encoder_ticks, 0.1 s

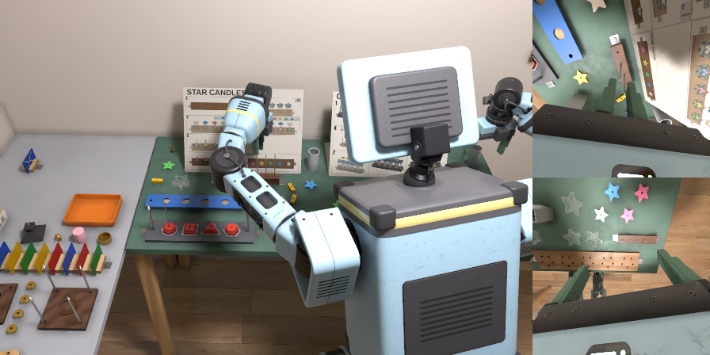R joints 137 81 -80 126 -70 111 -130, 351 -379 253, -1 0 -100, 0 -100 0, 110. L joints 121 30 -84 64 89 -97 79, 641 251 155, 0 0 -100, 71 -70 0, 18. Torso joints 382. Base. Camera -543 535 1164, 70 -19 -68, -24 -97 1
3605,2964,1142,3482,1254,3310,565,110,3424,2393,1089,2774,3057,944,2945,18,382,0,0,2048

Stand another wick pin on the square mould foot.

3604,2964,1142,3482,1253,3310,565,110,3404,2393,1087,2774,3047,961,2944,18,382,0,0,2048
